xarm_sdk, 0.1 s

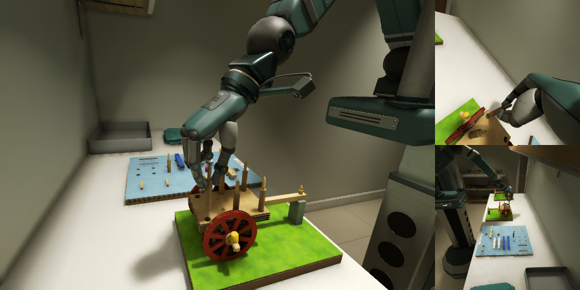R -60 627 172, 0 -1 -100, -16 99 -1, 2, tips 16 34 124, 16 57 125, 7 45 63. Base. Camera -350 731 326, 88 -36 -30, -36 -93 5
arm.set_servo_cartesian([-59.9, 627.2, 171.8, -179.7, -0.1, -170.7])
arm.set_gripper_position(16)
arm.move_thumb(15.5, 34.1, 123.7)
arm.move_index(16.0, 56.5, 125.3)
arm.move_middle(6.8, 45.3, 63.4)
base.move(0.0, 0.0, 0.0)

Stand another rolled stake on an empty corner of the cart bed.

arm.set_servo_cartesian([-61.2, 626.8, 166.9, -179.8, 0.2, -170.6])
arm.set_gripper_position(0)
arm.move_thumb(16.9, 41.1, 121.7)
arm.move_index(16.8, 49.5, 123.0)
arm.move_middle(6.8, 45.2, 63.2)
